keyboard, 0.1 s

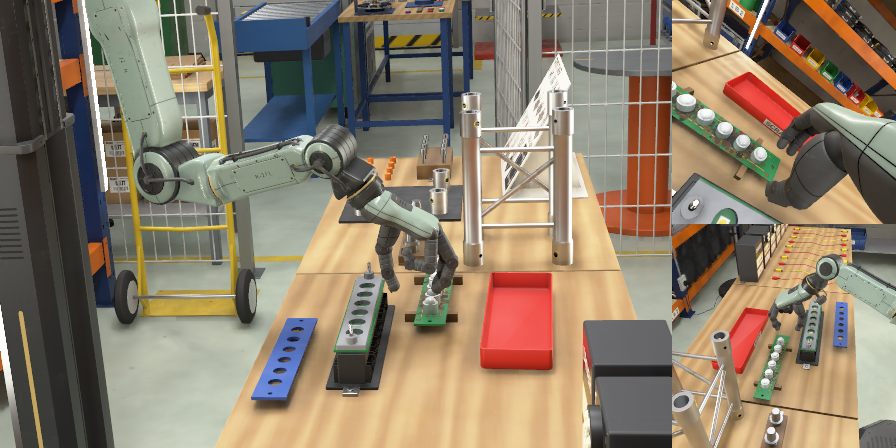R 94 649 1737, 1 100 -1, 99 -1 -14, 52, tips 19 20 149, 31 92 150, 9 92 150, -13 49 79. Camera 736, -2 30 95, 100 6 0

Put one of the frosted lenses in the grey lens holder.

> d8 f5 w7 x1
